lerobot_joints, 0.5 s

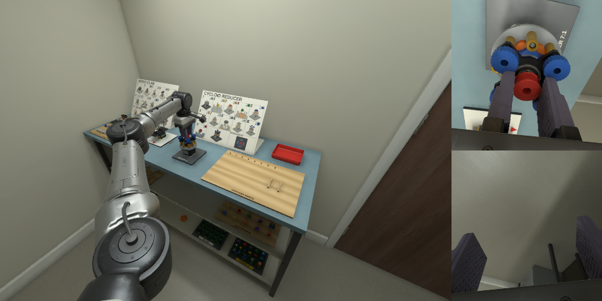R joints -8 112 26 114 -63 96 -148, 377 -427 292, 0 0 -100, 0 -100 0, 94. L joints 82 115 -81 55 91 -94 -95, 52 883 141, 0 0 -100, -58 -81 0, 26. Torso joints 292. Base. Head 84 35. Camera 169 88 579, 9 82 -57, 99 -10 0
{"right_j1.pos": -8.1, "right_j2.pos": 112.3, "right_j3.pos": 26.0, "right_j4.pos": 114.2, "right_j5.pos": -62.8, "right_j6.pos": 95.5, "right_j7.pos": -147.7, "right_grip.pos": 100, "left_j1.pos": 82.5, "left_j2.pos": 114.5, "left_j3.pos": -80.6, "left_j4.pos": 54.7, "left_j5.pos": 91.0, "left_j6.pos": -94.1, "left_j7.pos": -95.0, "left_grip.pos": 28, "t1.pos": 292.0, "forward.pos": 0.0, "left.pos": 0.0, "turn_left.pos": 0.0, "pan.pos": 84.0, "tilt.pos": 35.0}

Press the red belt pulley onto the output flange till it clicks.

{"right_j1.pos": -8.1, "right_j2.pos": 112.3, "right_j3.pos": 26.0, "right_j4.pos": 114.2, "right_j5.pos": -62.8, "right_j6.pos": 95.5, "right_j7.pos": -147.7, "right_grip.pos": 100, "left_j1.pos": 82.8, "left_j2.pos": 114.6, "left_j3.pos": -81.4, "left_j4.pos": 55.0, "left_j5.pos": 91.2, "left_j6.pos": -93.6, "left_j7.pos": -94.8, "left_grip.pos": 44, "t1.pos": 291.9, "forward.pos": -0.1, "left.pos": 0.0, "turn_left.pos": 0.0, "pan.pos": 84.0, "tilt.pos": 35.0}
